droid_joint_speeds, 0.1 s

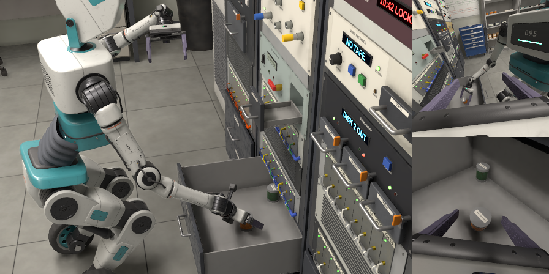R joints 15 17 1 42 -111 34 -76, 541 -333 40, 62 27 -74, 41 -91 0, 128. L joints 62 38 -37 93 -52 90 -56, 410 61 633, -33 -86 -38, -93 37 -2, 128. Torso joints 152. Camera -289 -1766 1471, 36 77 -53, 90 -44 -4

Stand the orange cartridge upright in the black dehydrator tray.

[0.00, 0.00, 0.00, 0.00, 0.00, 0.00, 0.00, 0.31, 0.00, 0.00, 0.00, 0.00, 0.00, 0.00, 0.00, 0.00, 0.000]
